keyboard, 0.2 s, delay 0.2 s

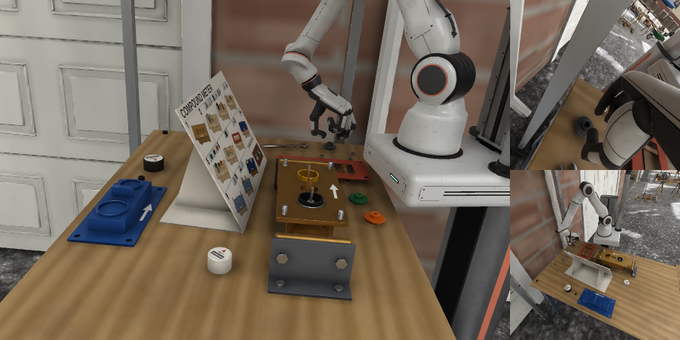R 280 480 1384, 1 100 0, 99 -1 -13, 15, tips 24 41 155, 25 93 156, 9 62 105, -14 57 94, -30 56 85. Base. Camera 516, 2 40 92, 100 -6 0

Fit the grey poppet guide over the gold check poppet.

> f4 w1
